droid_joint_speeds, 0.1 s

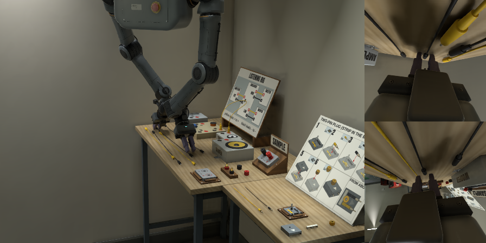R joints -8 4 -66 59 58 -99 -41, 50 -152 855, -46 -53 -71, 76 -65 0, 20. L joints 34 10 -112 54 -31 -72 -1, 357 203 838, 46 54 -70, -76 65 0, 20. Torso joints 727. Base. Camera -1812 -1038 1580, 86 43 -27, 45 -89 0

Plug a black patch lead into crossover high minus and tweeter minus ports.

[-0.03, -0.17, 0.24, -0.29, -0.18, 0.22, 0.01, 0.78, 0.00, 0.01, 0.00, 0.01, 0.00, 0.00, 0.00, 0.79, -0.001, 0.000, 0.000, 0.00]
